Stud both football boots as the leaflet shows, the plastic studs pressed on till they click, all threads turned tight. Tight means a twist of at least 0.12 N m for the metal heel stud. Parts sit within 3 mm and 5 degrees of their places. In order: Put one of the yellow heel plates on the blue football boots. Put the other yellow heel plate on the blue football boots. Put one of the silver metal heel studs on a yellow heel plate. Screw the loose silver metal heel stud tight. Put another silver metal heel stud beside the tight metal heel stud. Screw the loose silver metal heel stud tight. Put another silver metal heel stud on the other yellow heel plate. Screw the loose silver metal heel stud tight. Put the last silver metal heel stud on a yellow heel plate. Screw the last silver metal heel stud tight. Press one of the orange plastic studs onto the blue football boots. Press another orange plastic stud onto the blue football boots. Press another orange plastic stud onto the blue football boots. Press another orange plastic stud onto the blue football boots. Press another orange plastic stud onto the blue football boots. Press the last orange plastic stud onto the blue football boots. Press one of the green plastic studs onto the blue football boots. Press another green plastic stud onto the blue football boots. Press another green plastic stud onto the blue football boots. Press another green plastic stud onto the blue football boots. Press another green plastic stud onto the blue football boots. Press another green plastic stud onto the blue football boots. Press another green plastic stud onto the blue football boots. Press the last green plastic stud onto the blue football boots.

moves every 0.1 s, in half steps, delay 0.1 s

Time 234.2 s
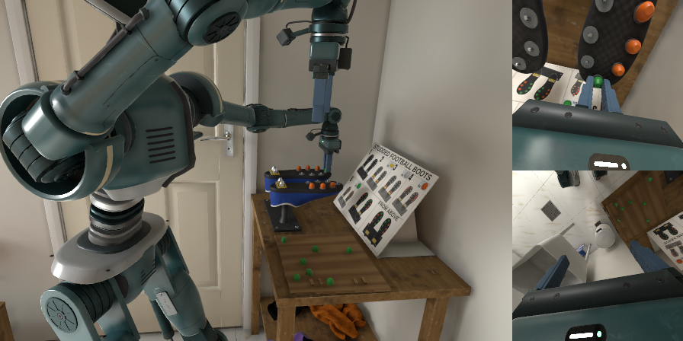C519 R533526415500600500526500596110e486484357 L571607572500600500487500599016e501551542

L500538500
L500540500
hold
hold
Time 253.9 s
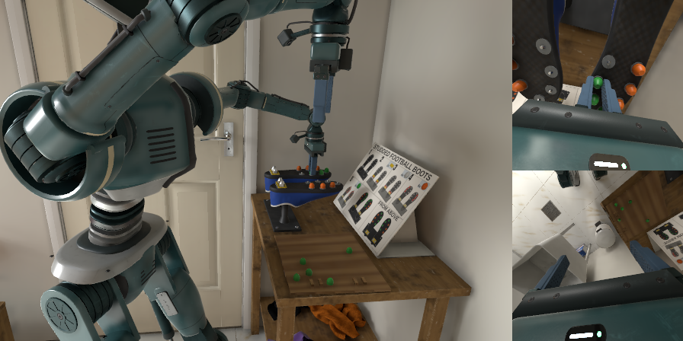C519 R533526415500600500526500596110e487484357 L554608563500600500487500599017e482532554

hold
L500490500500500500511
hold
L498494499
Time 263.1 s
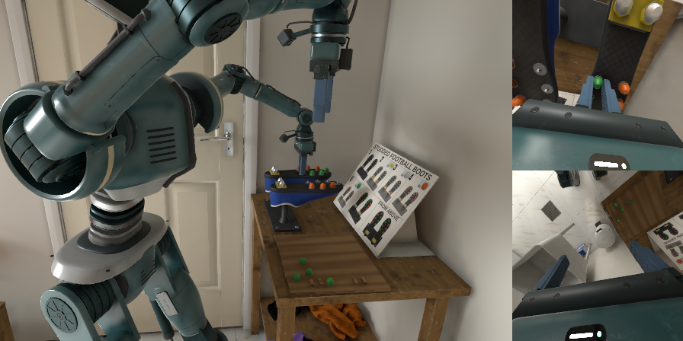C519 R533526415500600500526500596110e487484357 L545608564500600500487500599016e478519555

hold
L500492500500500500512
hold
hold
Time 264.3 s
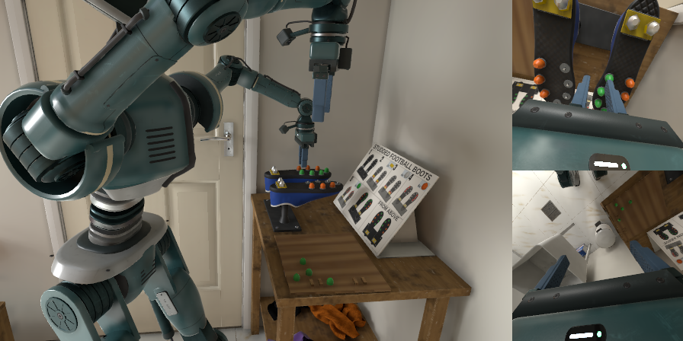C519 R533526415500600500526500596110e487484357 L544598557500600500487500599028e475512554

L490490399
L490498399
L490504399
L490510399
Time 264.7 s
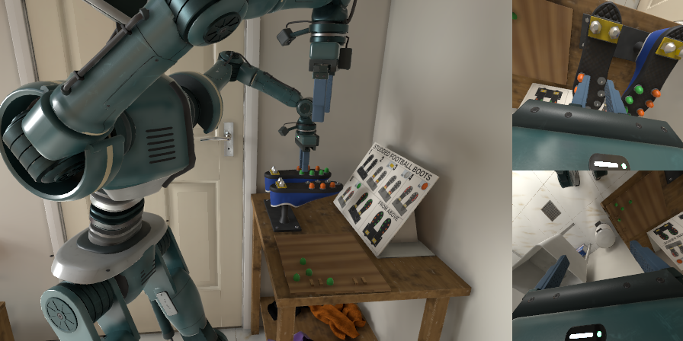C519 R533526415500600500526500596110e487484357 L542595533501600501487499599028e476508552

L492516402499500502500
L491522403
L492526414
L494526429e518656497
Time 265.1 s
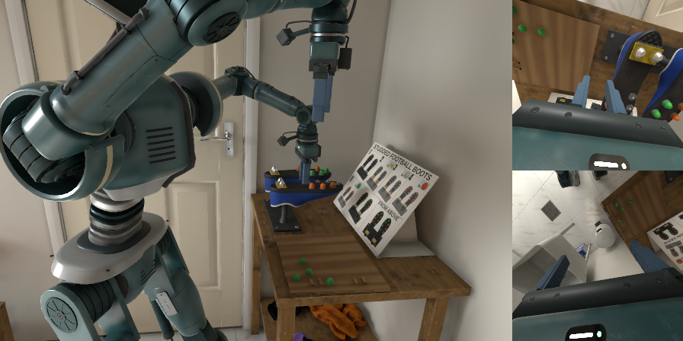C519 R533526415500600500526500596110e486484357 L541598511500600501487499599028e481521554

L495528434e518642482
L497534420498500499500e530628463
L494546415
L493552412
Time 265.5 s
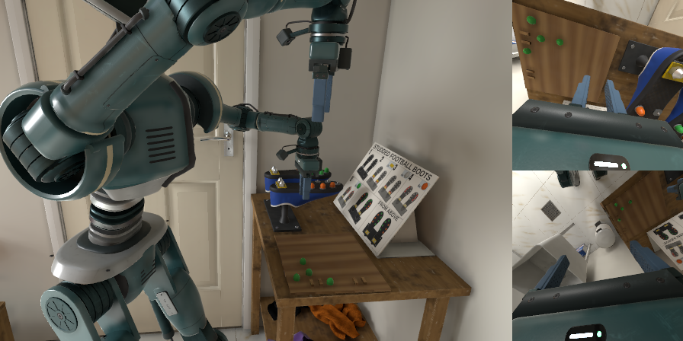C519 R533526415500600500526500596110e486484357 L540604497500600500486500599028e486552550

L492558416
L494564423
L494568427
L494570436
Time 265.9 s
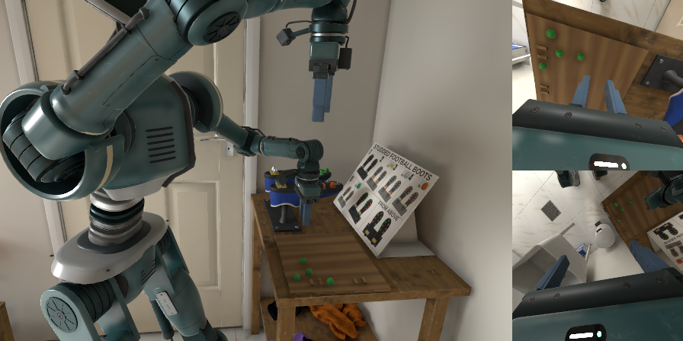C519 R533526415500600500526500596110e487484357 L538619477500600500486500599028e493571538

L496568449
L497556468
L497540482
L498520493
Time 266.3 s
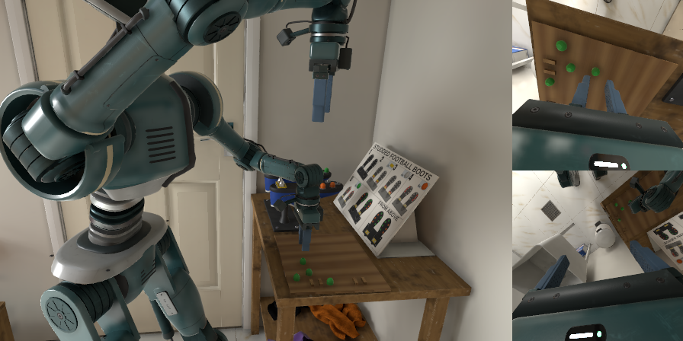C519 R533526415500600500526500596110e487484357 L537631467500600500487500599028e494581529

L501506498
hold
hold
L500514500
L500530500
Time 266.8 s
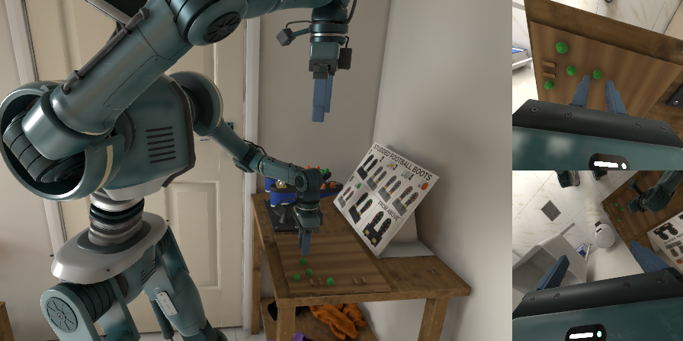C519 R533526415500600500526500596110e487484357 L537634466500600500487500599028e494582528

L500538500
L500536500
L500524500
L500512500
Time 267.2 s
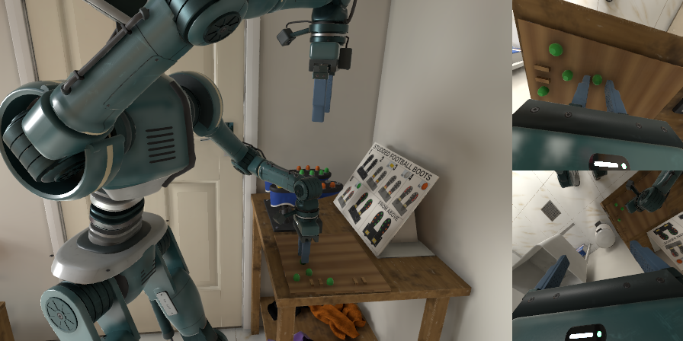C519 R533526415500600500526500596110e487484357 L537640466500600500487500599028e492584527

L500506500
hold
hold
L500500500500500500472
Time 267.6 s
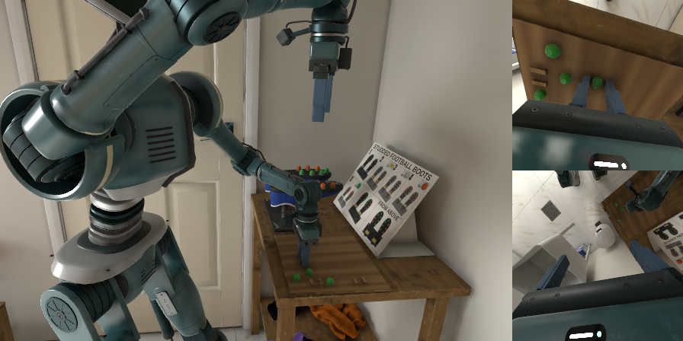C519 R533526415500600500526500596110e487484357 L537643466500600500487500599028e492585526

hold
hold
hold
hold
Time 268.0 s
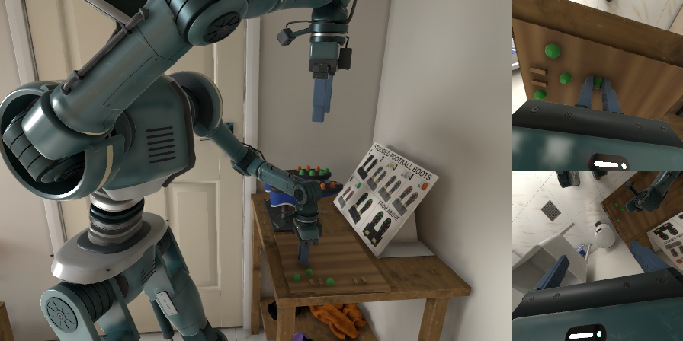C519 R533526415500600500526500596110e487484357 L537643466500600500487500599016e492585526

hold
L501480502
L505460510
L516444530
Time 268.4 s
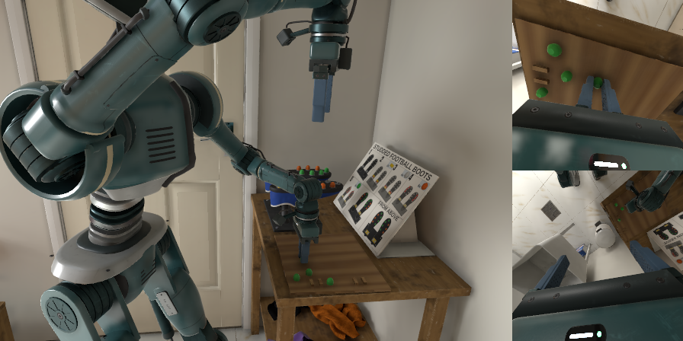C519 R533526415500600500526500596110e487484357 L537641466500600500487500599016e492584527

L525438549
L533434564
L535436571
L538436576
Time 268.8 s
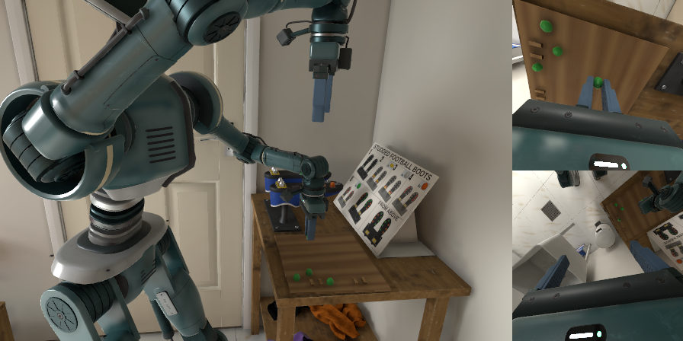C519 R533526415500600500526500596110e487484357 L542628476500600500487500599016e493576533

L540440577
L542442577
L541446579
L543448582
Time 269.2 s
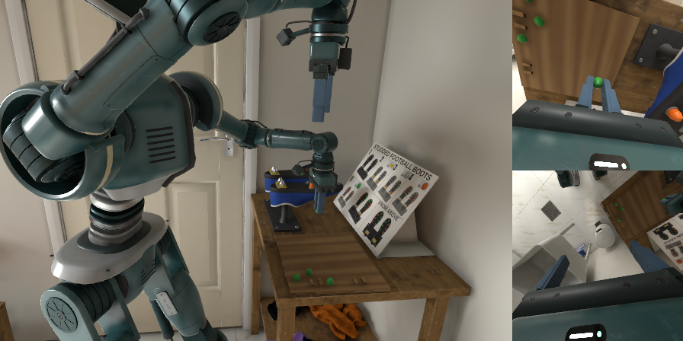C519 R533526415500600500526500596110e487484357 L551615493500600500487500599016e493565541

L542452583
L542454583501500498500
L544458584
L545462588
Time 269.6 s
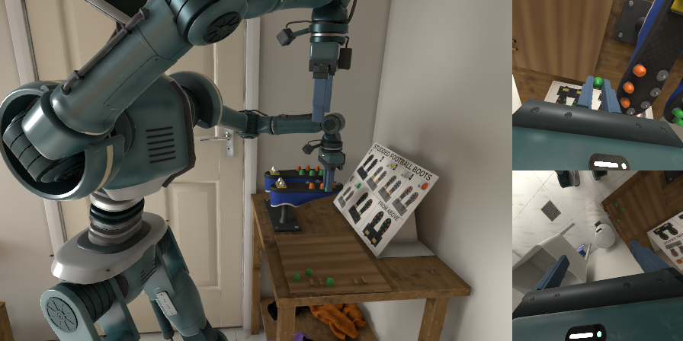C519 R533526415500600500526500596110e487484357 L561602514500600499487501599016e493557545

L545470588
L544480584
L540492577
L531508557
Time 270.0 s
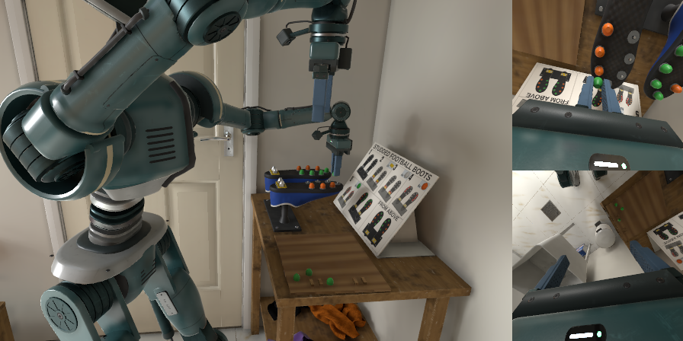C519 R533526415500600500526500596110e487484357 L571596533500600499487501599016e497554544

L519520535
L510516515
hold
hold
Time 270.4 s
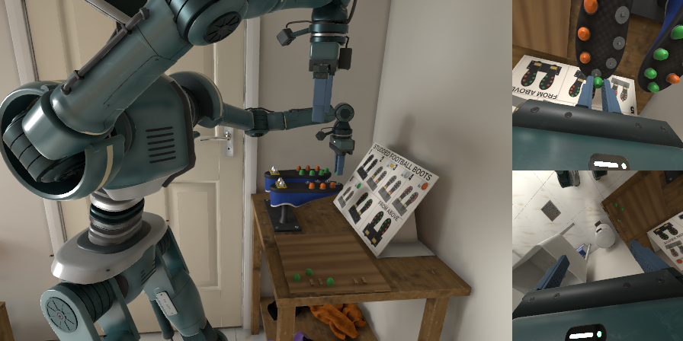C519 R533526415500600500526500596110e487484357 L574599540500600500487500599016e500555542

hold
hold
hold
L501512498
L501522496
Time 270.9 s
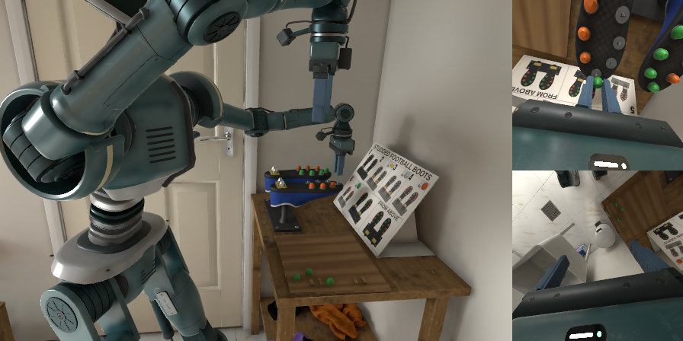C519 R533526415500600500526500596110e487484357 L574599540500600500487500599016e500555542

L501526496
L501524498
L500520500
L500516500
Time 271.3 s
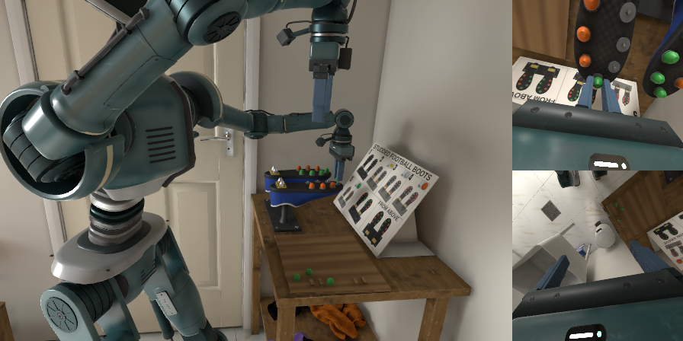C519 R533526415500600500526500596110e487484357 L574604539500600500487500599016e500556541

L500518500
L500520500
L500526500
L500538500
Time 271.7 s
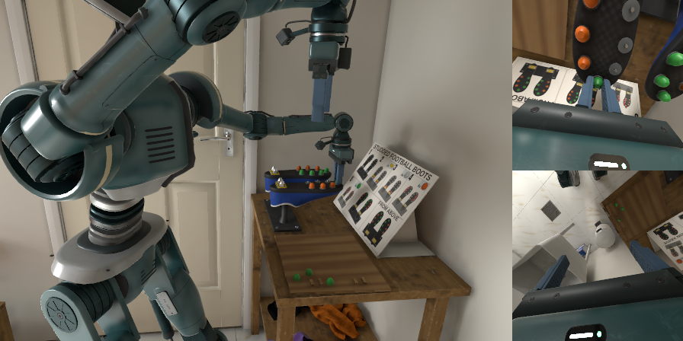C519 R532526414501600500526499596110e487484357 L575607539501600500487500599016e499557541

L500540500
hold
hold
L498514501
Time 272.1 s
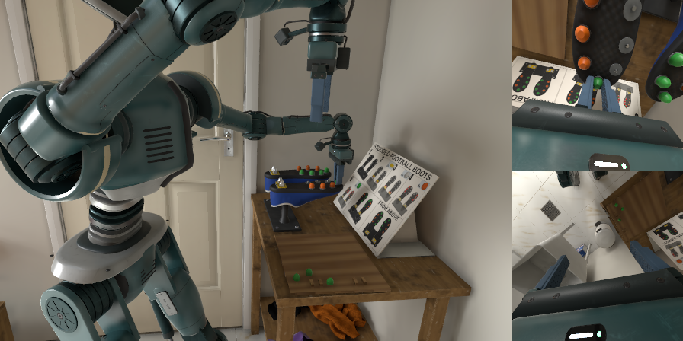C519 R532526414501600501526499596110e487484357 L575608539502600500486500599016e499558541

L498494501
L498490501
hold
hold
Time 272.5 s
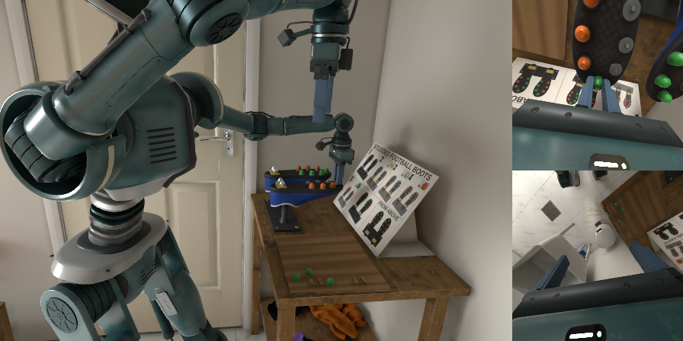C519 R533526415500600500526500596110e487484357 L575608539500600499487500599016e499558541

hold
L498490501500500500512
hold
hold
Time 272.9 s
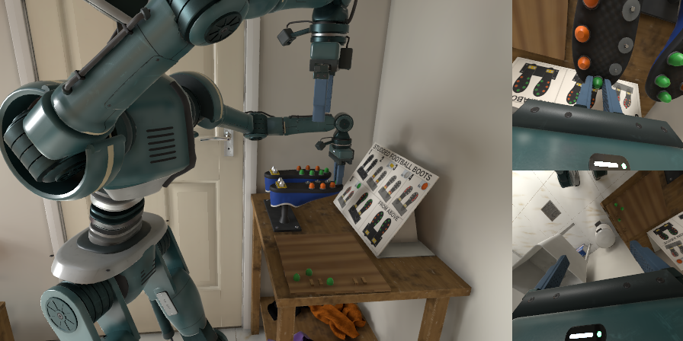C519 R533526415500600500526500596110e486484357 L574607539500600500487500599023e499558541

hold
L502498499
L501480498
L497464495
